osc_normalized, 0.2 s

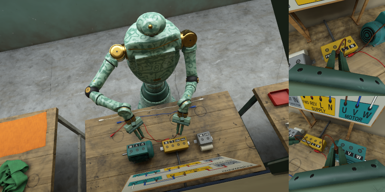R 600 -204 226, 67 29 -69, 50 -85 13, 12. L 599 49 133, 66 -30 -69, -54 -82 -16, 12. Base. Camera 923 -141 1320, -49 1 -87, 19 98 -9

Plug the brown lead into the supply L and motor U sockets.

[0.130, -0.043, -0.014, 0.142, -0.102, -0.105, 1.00, 0.108, -0.182, -0.018, -0.146, -0.102, 0.120, 1.00, 0.000, 0.000, 0.000]
